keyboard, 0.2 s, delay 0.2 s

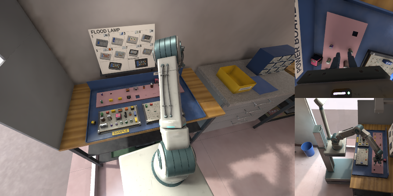R 180 648 677, 0 100 -1, 53 -1 -85, 24. Base. Head -18 51. Camera 1531, 0 78 63, 100 0 0

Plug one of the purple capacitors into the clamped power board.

> a2 f8 w8 e3
